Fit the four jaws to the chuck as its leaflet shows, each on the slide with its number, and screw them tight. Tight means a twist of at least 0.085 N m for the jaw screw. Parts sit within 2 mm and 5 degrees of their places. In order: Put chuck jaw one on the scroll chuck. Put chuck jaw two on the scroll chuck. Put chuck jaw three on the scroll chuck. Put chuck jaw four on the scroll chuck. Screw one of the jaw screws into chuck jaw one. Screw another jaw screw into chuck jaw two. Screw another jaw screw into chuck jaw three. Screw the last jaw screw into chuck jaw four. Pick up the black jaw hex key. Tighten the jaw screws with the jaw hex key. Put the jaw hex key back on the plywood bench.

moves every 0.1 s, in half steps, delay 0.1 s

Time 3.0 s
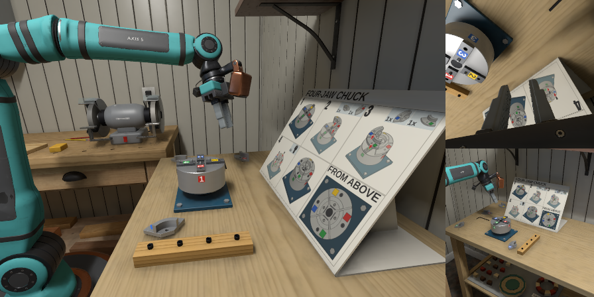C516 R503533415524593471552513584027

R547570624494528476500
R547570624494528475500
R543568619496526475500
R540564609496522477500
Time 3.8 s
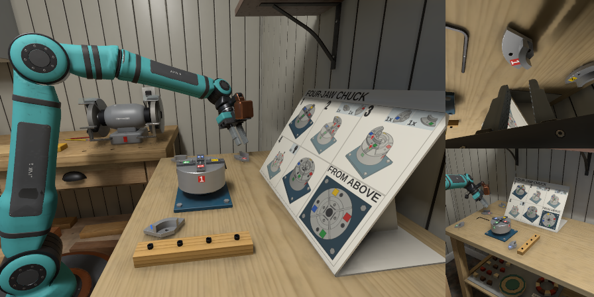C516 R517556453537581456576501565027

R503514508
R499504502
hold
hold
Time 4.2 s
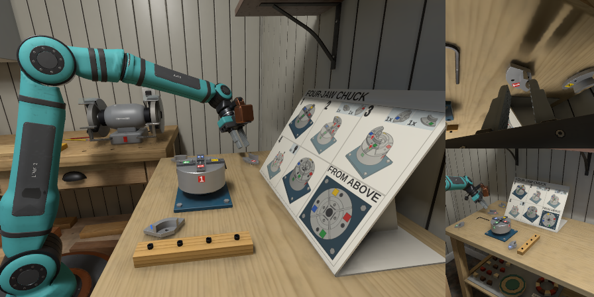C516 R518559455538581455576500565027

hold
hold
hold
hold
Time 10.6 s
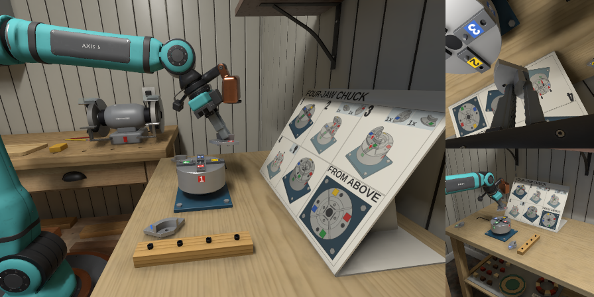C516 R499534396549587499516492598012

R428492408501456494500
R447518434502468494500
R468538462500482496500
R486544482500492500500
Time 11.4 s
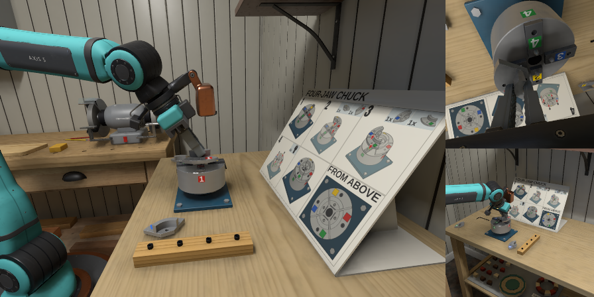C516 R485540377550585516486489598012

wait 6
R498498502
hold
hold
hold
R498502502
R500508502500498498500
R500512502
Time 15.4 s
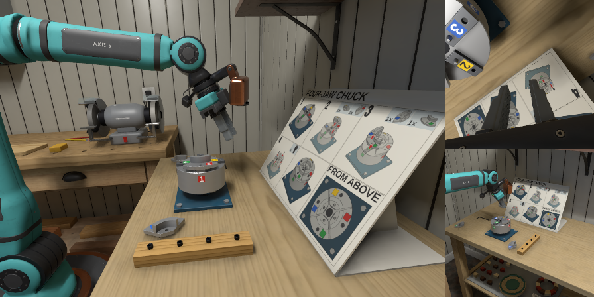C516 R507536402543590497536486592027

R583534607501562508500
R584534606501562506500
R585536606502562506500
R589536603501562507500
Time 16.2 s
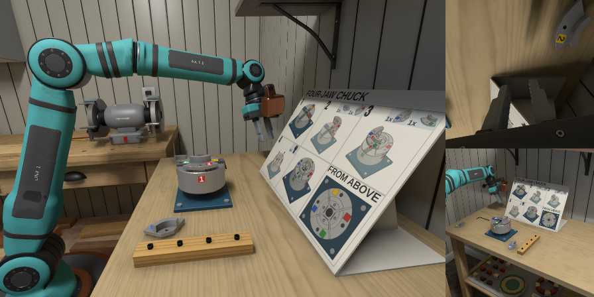C516 R539549439521594472591492541027

R595536569502556511500
R582534556501546511500
R565530543500536508500
R541524525501524506500
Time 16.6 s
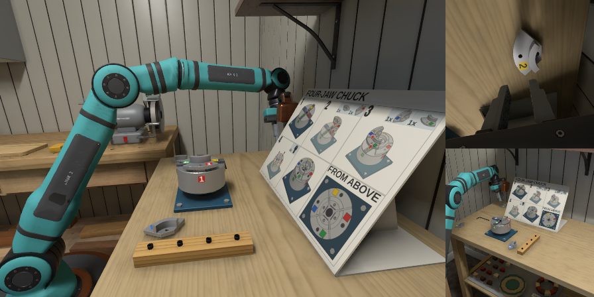C516 R555556451505595469600498509027

R523520514500514504500
R510512504
R504504500500502500500
hold
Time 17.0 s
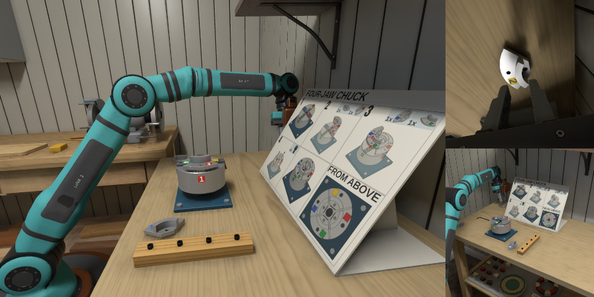C516 R560560454500595469600500500027

hold
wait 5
R498496496
hold
hold
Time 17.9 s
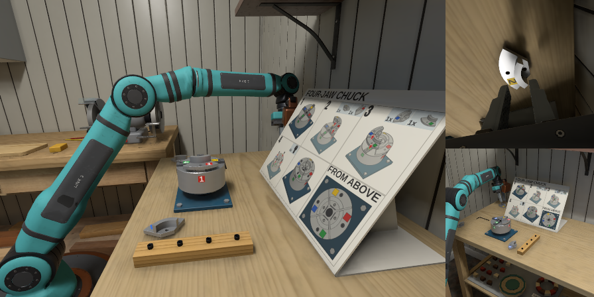C516 R560560454500595469600500500027

hold
R498504498
R498514498
R498528496
R498536496502502500500
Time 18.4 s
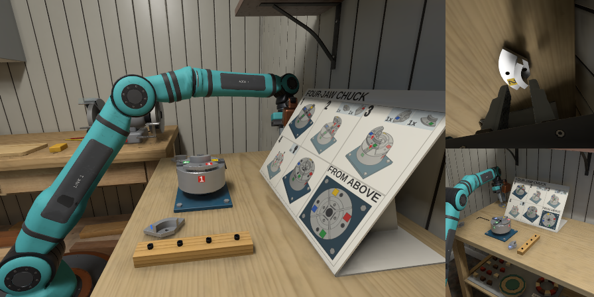C516 R560561454500595469600500500027

R498532496
R498524498
hold
hold
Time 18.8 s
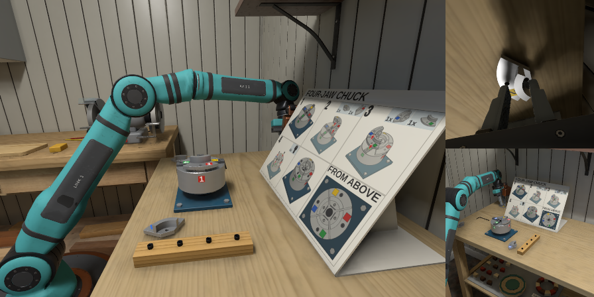C516 R560567453500595469600500499027

hold
R498498498500500500473
hold
hold
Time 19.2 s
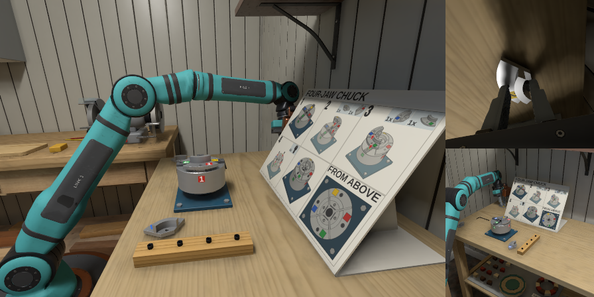C516 R560567453500595469600500499026

hold
R498488498
R498474498
R498460498
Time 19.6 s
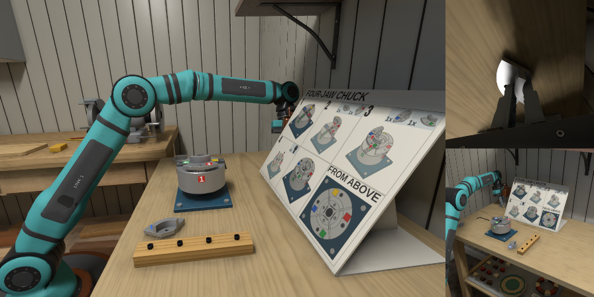C516 R560567453500595469600500499012

R498456498
R498464500
hold
R498488498
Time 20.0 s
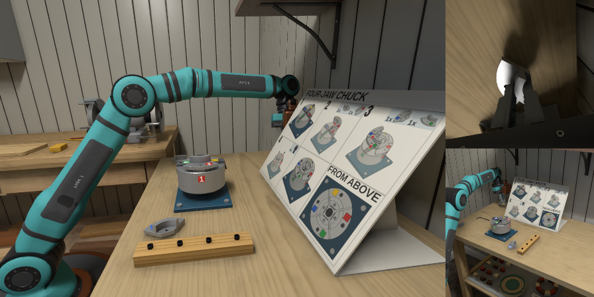C516 R560561453500595469600500499012

R498494498
hold
hold
R494488496500494500500
R488478494502486500500
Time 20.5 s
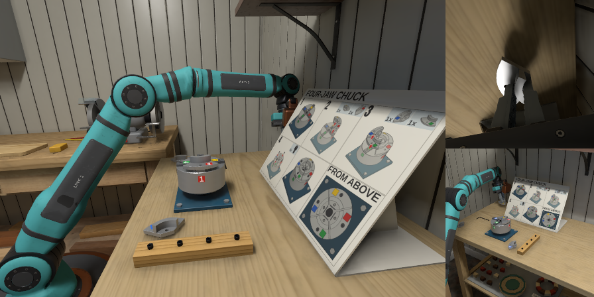C516 R560560453500595469600500500012

R476468488504472500500
R462464483506456500500
R448462476508440501500
R438462471508428501500
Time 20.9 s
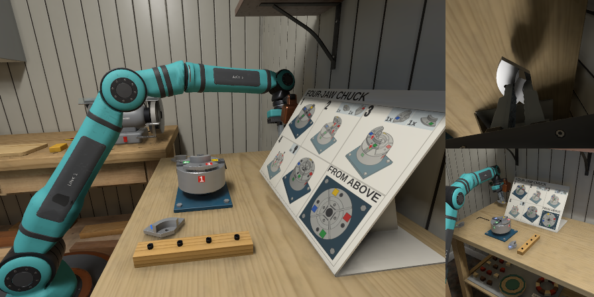C516 R556556451505596472598501519012

R432462465508420502500
R434464460506416502500
R435464457505416503500
R435466454503416502500
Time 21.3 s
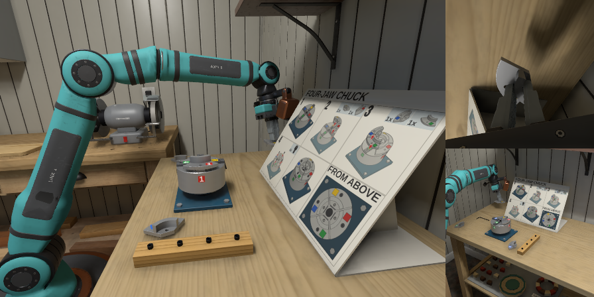C516 R544550446515597481578500563012

R436466449503416503500
R435466444503416503500
R437464441502416503500
R438466438502416504500
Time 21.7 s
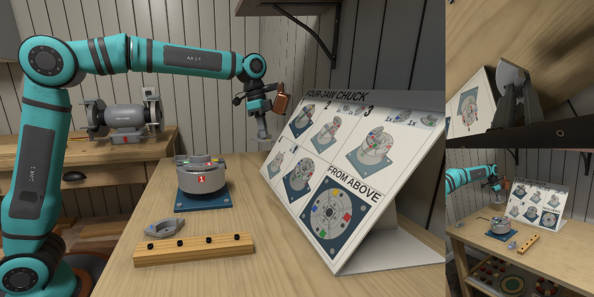C516 R533545437520598492536500593012

R440466435503416503500
R441468431503416504500
R441468431502418502500
R442470429502418502500
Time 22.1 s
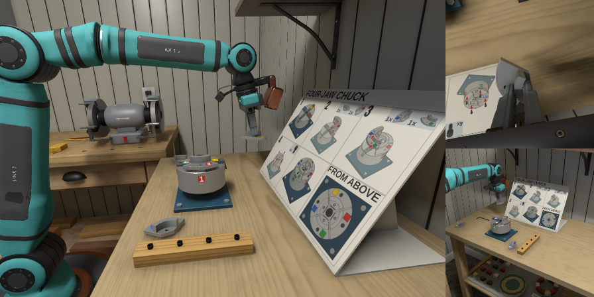C516 R523540425519598504485499599011

R442470428504416501500
R441472426504416501500
R440474427504416500500
R440476428504416501500
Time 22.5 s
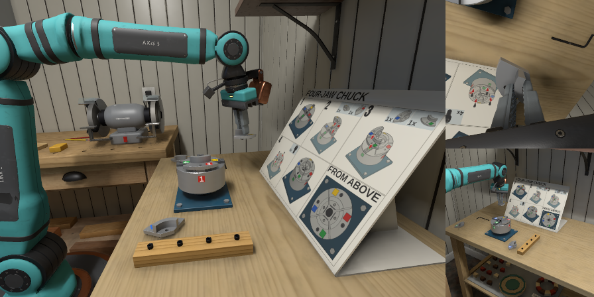C516 R513535413514598515439497579011

R440480428504416498500
R441482429506416498500
R441486429507416496500
R442492431509418496500
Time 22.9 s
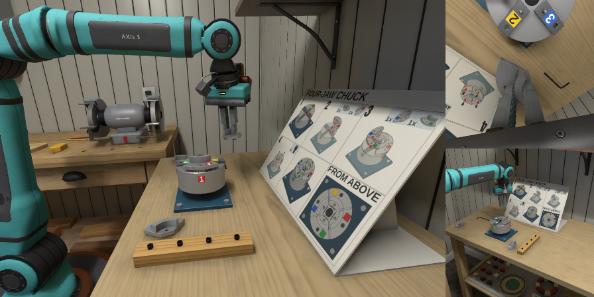C516 R503532400505597523408496538011

R445500436509424495500
R450508443509432494500
R463524459506452496500
R477542475504470498500
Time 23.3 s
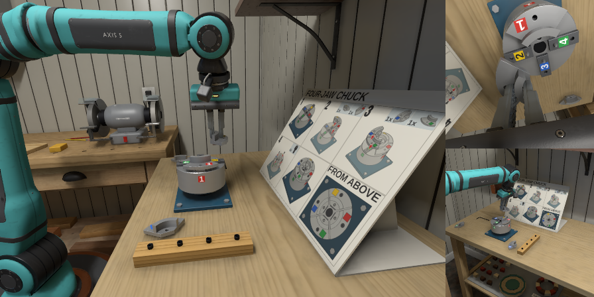C516 R493533389497595530400499493011

R489544489500486500500
R496534497
R498516500
hold
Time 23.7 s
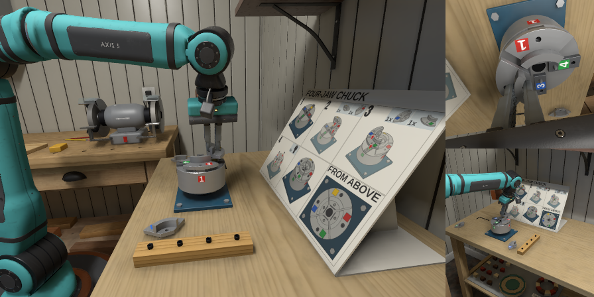C516 R492540387495595530401499484011

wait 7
R498498502
R497498504
hold
hold
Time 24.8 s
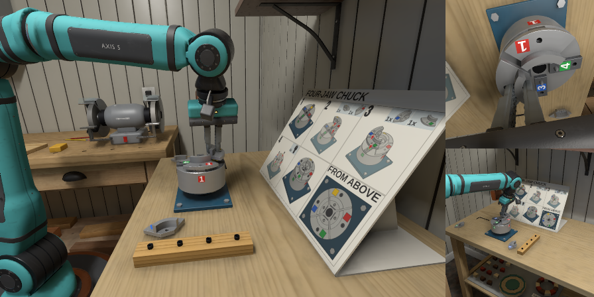C516 R492541387495595530401499484011

R498496500
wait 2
R498498500500500502500
R498500500497502506500
R498502500495502507500
R498504500495502507500
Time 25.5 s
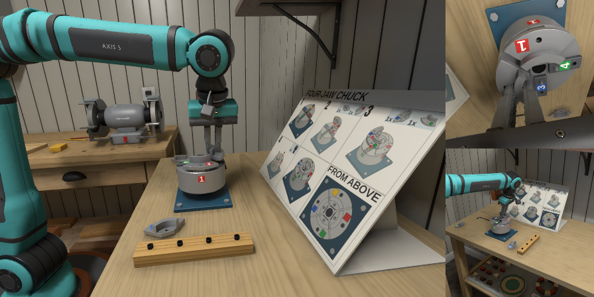C516 R491541387494595529401498485011

R496506499495502505500
R496510499
R498510500
R498508500
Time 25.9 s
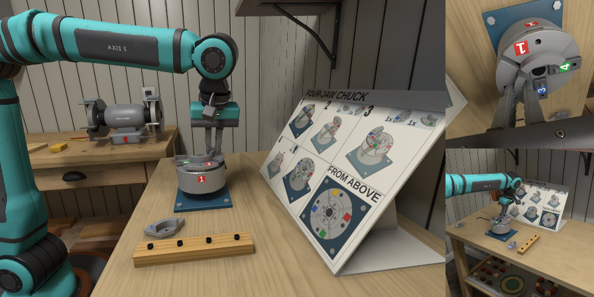C516 R491543387490596527401494486011

hold
hold
hold
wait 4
R498500502500500500516
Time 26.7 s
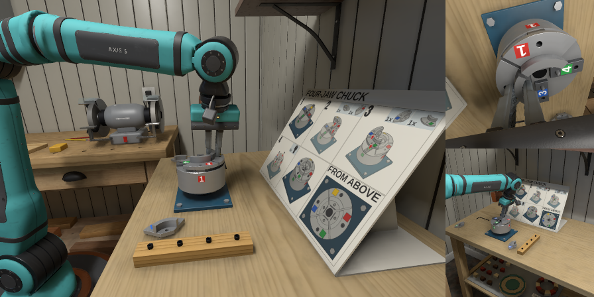C516 R491544387490596526401494486011

hold
hold
hold
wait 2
R498488500
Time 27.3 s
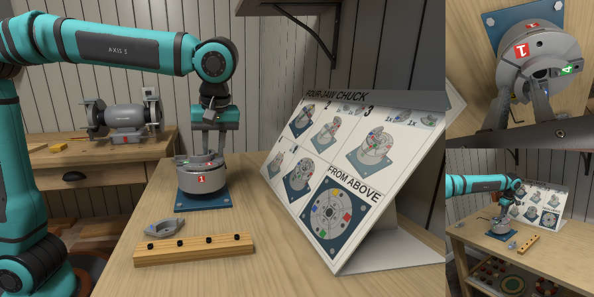C516 R491544387490596526401494486028

R496472499
R493446493500506498500
R486430484502514498500
R471440460505536495500
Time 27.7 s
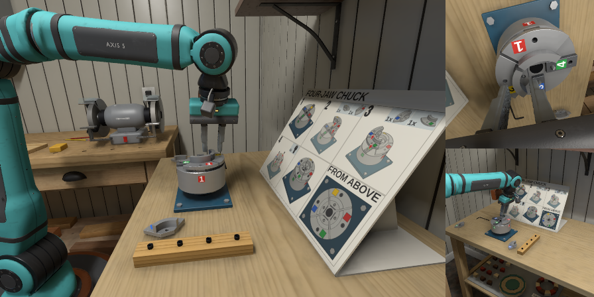C516 R491539387491596527401494488027

R455464435509554491500
R442492417513568489500
R438510410515572487500
R442530411516574487500
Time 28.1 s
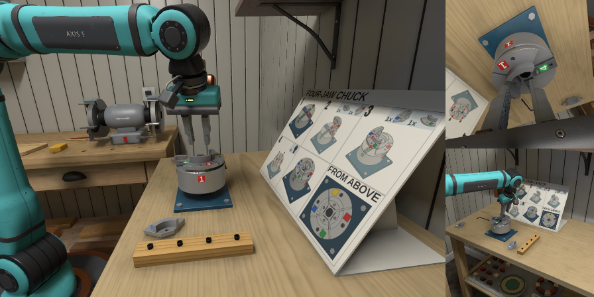C516 R483533375506594533402499520027

R446542413517574485500
R450554416518574485500
R456562421517574484500
R464568430514572485500
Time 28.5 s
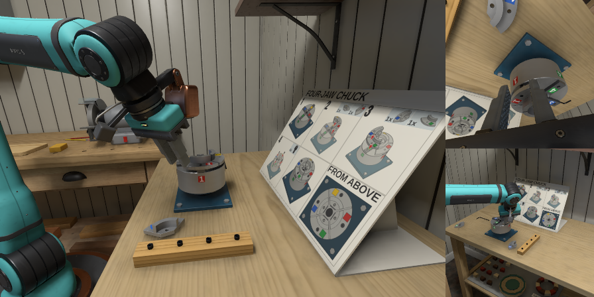C516 R474541360529588536421501561027

R472570440512566487500
R480566454509554487500
R486560465508542489500
R491548478504526493500
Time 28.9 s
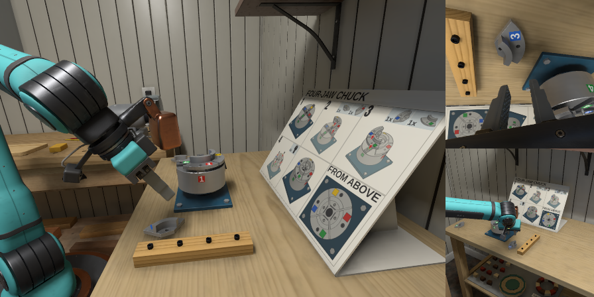C516 R470553350549583528450500586027

R495534488502514496500
R497518496
R498506499
hold
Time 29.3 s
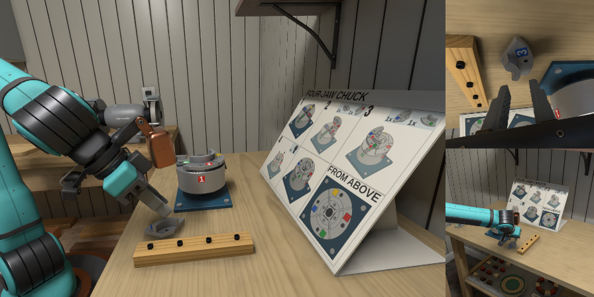C516 R469559347553581525457500590027

hold
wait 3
R497506501
R500514500
R500528500
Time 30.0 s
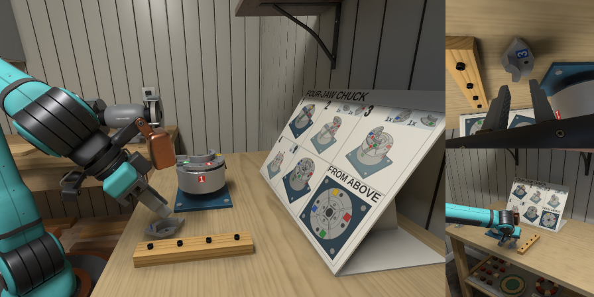C516 R469560347553581525457500590027

R500534500
R498532499
R497522501
R497512501
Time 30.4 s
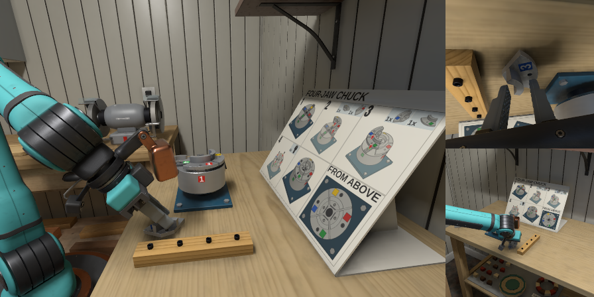C516 R469566347553581525457500590027

hold
hold
R499498502498502499473
hold
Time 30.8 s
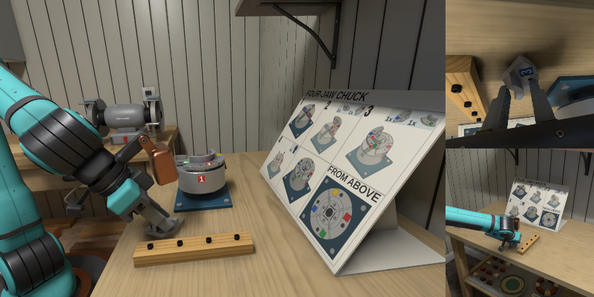C516 R469567347553581525457500590027

R497496501
hold
R498494499
R498482499
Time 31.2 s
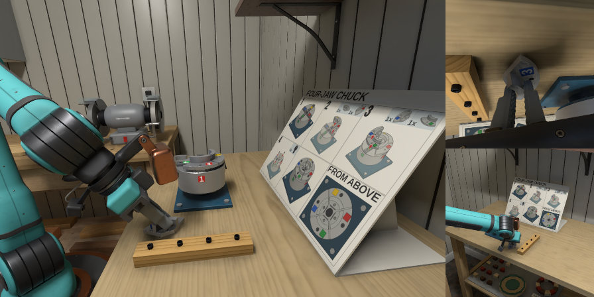C516 R469567347553581524458501591013

R500468500
R497460501
R497460501
R497472501
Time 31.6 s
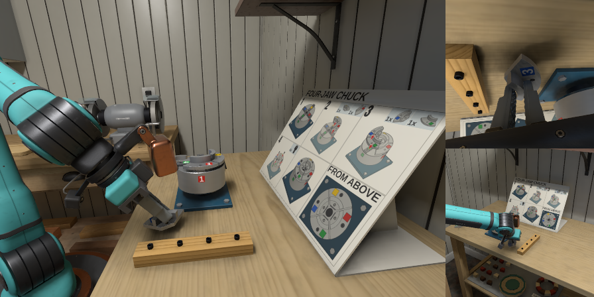C516 R469562347553581524458501591012

hold
hold
hold
R499484502503500499500
R500468504503502497500
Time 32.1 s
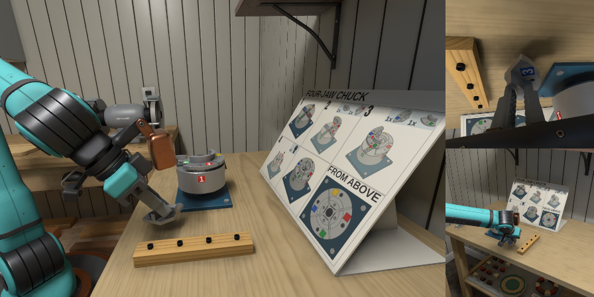C516 R469560347553581524458501591012

R504438515504506495500
R506414529506512492500
R513388550508520492500
R516380570509526493500
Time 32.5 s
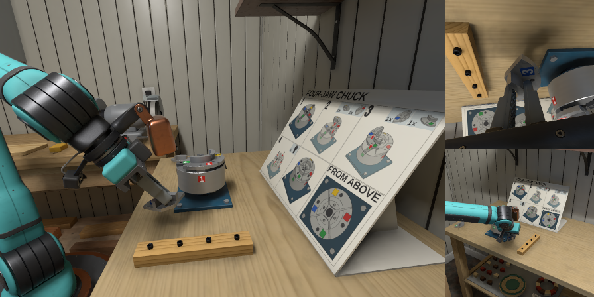C516 R470551349556579524461499592012

R521394590506526500500
R524420605500524506500
R529448610495522509500
R531468609489518510500
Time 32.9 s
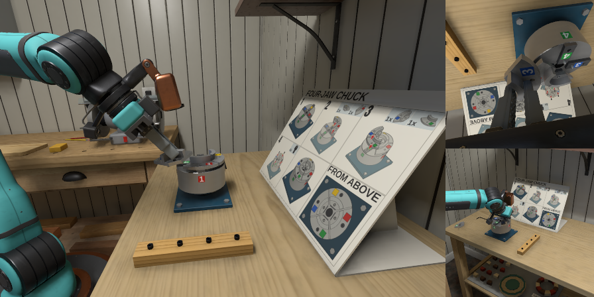C516 R474533364559579518476496597012

R531484607486516507500
R534498606484514507500
R533512604483514507500
R526532580487510506500
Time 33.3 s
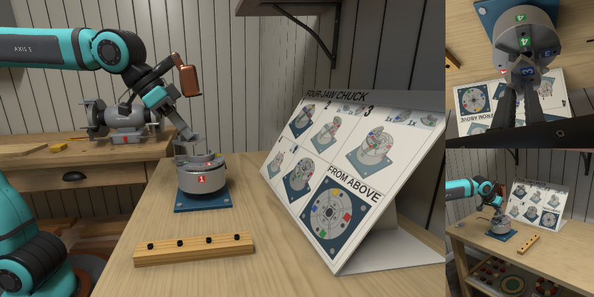C516 R480530383556583504487504599012

R515548550492506503500
R504548520
R499534506
R498518500
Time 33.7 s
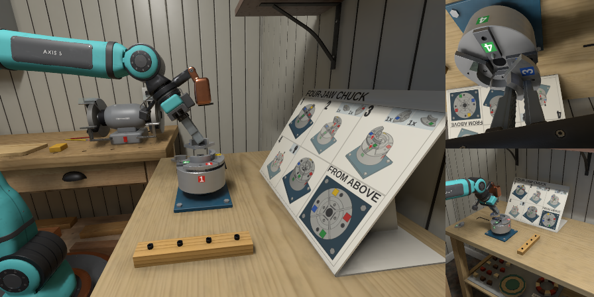C516 R484537394553584496492510599012

hold
hold
hold
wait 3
R498504500500502500500
